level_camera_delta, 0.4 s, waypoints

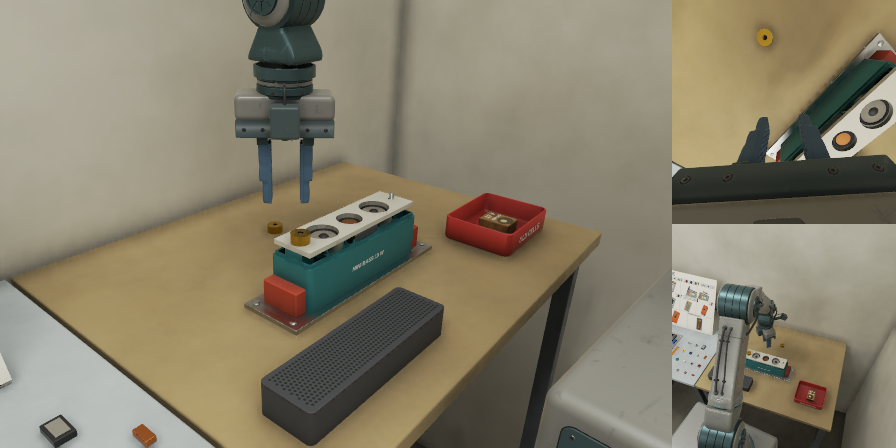R -55 241 632, 0 100 0, 100 0 7, 33. Camera 1138, 1 41 91, 100 -2 0

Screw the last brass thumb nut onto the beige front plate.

R480530560500408500500
